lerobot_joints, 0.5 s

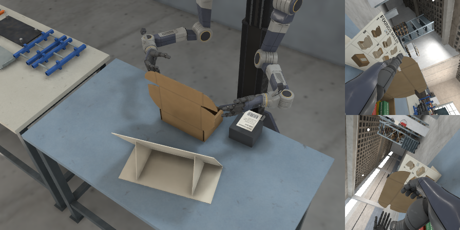R joints 14 12 19 81 92 -81 14, 506 -183 1106, 7 97 21, 99 -5 -11, 70, tips 15 4 124, 21 89 126, 4 89 126, -13 89 122, -27 88 110. L joints -11 18 54 80 81 -91 13, 508 186 1107, 6 -98 21, -99 -4 12, 17, tips 57 -103 74, 27 -141 101, 2 -130 121, -18 -145 97, -40 -122 86. Torso joints 709. Base. Camera 1564 762 2284, -51 -44 -74, -59 80 -7
{"right_j1.pos": 13.8, "right_j2.pos": 11.9, "right_j3.pos": 19.1, "right_j4.pos": 80.7, "right_j5.pos": 91.7, "right_j6.pos": -81.4, "right_j7.pos": 13.7, "right_grip.pos": 72, "right_thumb_x.pos": 15.1, "right_thumb_y.pos": 4.3, "right_thumb_z.pos": 124.5, "right_index_x.pos": 21.0, "right_index_y.pos": 88.5, "right_index_z.pos": 125.7, "right_middle_x.pos": 4.0, "right_middle_y.pos": 89.0, "right_middle_z.pos": 125.6, "right_ring_x.pos": -12.7, "right_ring_y.pos": 88.9, "right_ring_z.pos": 121.5, "right_little_x.pos": -26.7, "right_little_y.pos": 87.5, "right_little_z.pos": 109.6, "left_j1.pos": -11.2, "left_j2.pos": 18.2, "left_j3.pos": 53.9, "left_j4.pos": 79.8, "left_j5.pos": 81.0, "left_j6.pos": -90.9, "left_j7.pos": 13.4, "left_grip.pos": 18, "left_thumb_x.pos": 57.3, "left_thumb_y.pos": -103.4, "left_thumb_z.pos": 74.2, "left_index_x.pos": 26.8, "left_index_y.pos": -140.7, "left_index_z.pos": 100.5, "left_middle_x.pos": 2.0, "left_middle_y.pos": -130.4, "left_middle_z.pos": 120.9, "left_ring_x.pos": -17.9, "left_ring_y.pos": -144.7, "left_ring_z.pos": 97.1, "left_little_x.pos": -39.6, "left_little_y.pos": -122.4, "left_little_z.pos": 85.8, "t1.pos": 708.6, "forward.pos": 0.0, "left.pos": 0.0, "turn_left.pos": 0.0}

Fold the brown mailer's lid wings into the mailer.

{"right_j1.pos": 13.8, "right_j2.pos": 11.9, "right_j3.pos": 19.1, "right_j4.pos": 80.7, "right_j5.pos": 91.7, "right_j6.pos": -81.4, "right_j7.pos": 13.7, "right_grip.pos": 73, "right_thumb_x.pos": 15.3, "right_thumb_y.pos": 4.4, "right_thumb_z.pos": 124.5, "right_index_x.pos": 21.0, "right_index_y.pos": 88.4, "right_index_z.pos": 125.7, "right_middle_x.pos": 4.0, "right_middle_y.pos": 89.2, "right_middle_z.pos": 125.6, "right_ring_x.pos": -12.6, "right_ring_y.pos": 89.0, "right_ring_z.pos": 121.5, "right_little_x.pos": -27.6, "right_little_y.pos": 90.8, "right_little_z.pos": 108.5, "left_j1.pos": -11.2, "left_j2.pos": 18.3, "left_j3.pos": 53.9, "left_j4.pos": 79.7, "left_j5.pos": 81.0, "left_j6.pos": -90.9, "left_j7.pos": 13.4, "left_grip.pos": 4, "left_thumb_x.pos": 58.0, "left_thumb_y.pos": -103.5, "left_thumb_z.pos": 74.4, "left_index_x.pos": 27.1, "left_index_y.pos": -143.3, "left_index_z.pos": 97.0, "left_middle_x.pos": 3.7, "left_middle_y.pos": -102.3, "left_middle_z.pos": 130.7, "left_ring_x.pos": -18.0, "left_ring_y.pos": -144.7, "left_ring_z.pos": 97.0, "left_little_x.pos": -40.2, "left_little_y.pos": -122.1, "left_little_z.pos": 85.8, "t1.pos": 708.6, "forward.pos": 0.2, "left.pos": -0.1, "turn_left.pos": 0.0}
